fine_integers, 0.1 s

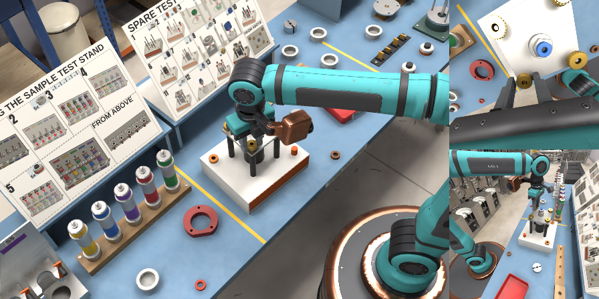R 524 123 205, 0 1 -100, -51 -86 -1, 33. Camera 134 782 1216, 35 -49 -80, -86 -50 -7
52449,12280,20519,-30243,8236,18,3317

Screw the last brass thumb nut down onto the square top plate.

52477,12277,20507,-31369,2144,24,3317
